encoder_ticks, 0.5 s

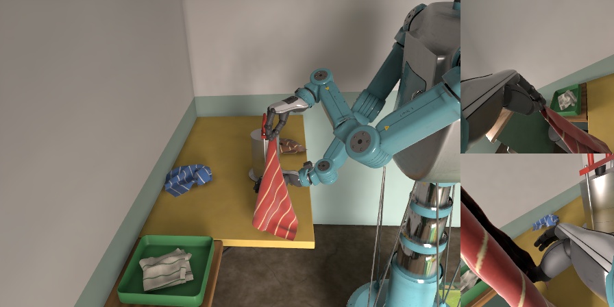R joints 30 -2 -72 47 122 51 7, 539 7 108, 71 57 -41, 62 -78 0, 56, tips 15 12 124, 21 82 125, 4 82 125. L joints 46 -4 -62 90 -31 -115 76, 507 44 345, 36 27 -89, -72 -53 -45, 0, tips 12 -43 124, 21 -47 125, 4 -49 125. Torso joints 471. Base. Camera 449 1076 865, 15 -86 -48, -99 -13 -8
2392,2031,1228,2578,3441,2626,2126,56,15,12,124,21,82,125,4,82,125,2575,2005,1343,3078,1701,739,2915,0,12,-43,124,21,-47,125,4,-49,125,471,0,0,2048

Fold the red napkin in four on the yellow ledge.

2427,1975,1138,2412,3434,2608,2269,49,15,15,124,21,79,125,4,81,125,2575,2005,1344,3077,1701,739,2916,0,17,-59,118,20,-38,120,5,-45,123,471,0,0,2048
